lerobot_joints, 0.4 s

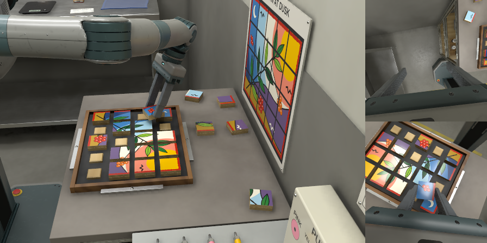R joints 94 22 -106 84 -71 94 39, 577 -144 64, -37 -15 -92, -35 94 -2, 53. L joints 102 56 -72 108 -74 113 -124, 527 343 311, 0 0 -100, 0 -100 0, 128. Torso joints 672. Base. Camera 569 -1169 673, 8 84 -54, 100 -10 0
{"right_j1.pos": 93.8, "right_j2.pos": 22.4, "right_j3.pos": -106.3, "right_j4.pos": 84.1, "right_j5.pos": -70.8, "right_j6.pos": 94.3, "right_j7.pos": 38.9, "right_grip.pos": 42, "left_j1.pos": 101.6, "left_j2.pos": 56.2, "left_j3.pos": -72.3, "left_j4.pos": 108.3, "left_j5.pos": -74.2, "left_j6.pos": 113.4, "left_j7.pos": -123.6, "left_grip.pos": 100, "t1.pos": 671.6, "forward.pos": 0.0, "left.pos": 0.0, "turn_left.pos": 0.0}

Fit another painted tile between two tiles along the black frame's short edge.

{"right_j1.pos": 91.3, "right_j2.pos": 24.4, "right_j3.pos": -103.8, "right_j4.pos": 89.3, "right_j5.pos": -67.2, "right_j6.pos": 88.1, "right_j7.pos": 61.4, "right_grip.pos": 37, "left_j1.pos": 101.7, "left_j2.pos": 56.2, "left_j3.pos": -72.2, "left_j4.pos": 108.2, "left_j5.pos": -74.2, "left_j6.pos": 113.5, "left_j7.pos": -123.6, "left_grip.pos": 100, "t1.pos": 670.8, "forward.pos": 0.0, "left.pos": 0.0, "turn_left.pos": 0.0}
